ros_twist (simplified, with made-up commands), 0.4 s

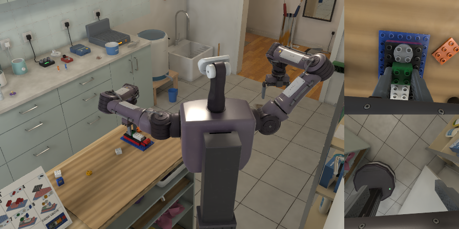R 422 -380 335, 0 0 -100, 0 -100 0, 110. L 519 398 64, 0 1 -100, 75 -66 -1, 30. Base. Camera -1078 221 1270, 82 -3 -56, -5 -100 -2

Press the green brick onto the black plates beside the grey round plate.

right_twist: {linear: {x: 0.000, y: 0.000, z: 0.000}, angular: {x: 0.00, y: 0.00, z: 0.00}}
right_gripper: {position: 0.110}
left_twist: {linear: {x: -0.001, y: 0.005, z: 0.000}, angular: {x: 0.00, y: 0.00, z: 0.00}}
left_gripper: {position: 0.000}
cmd_vel: {linear: {x: 0.000, y: 0.000}, angular: {z: 0.000}}
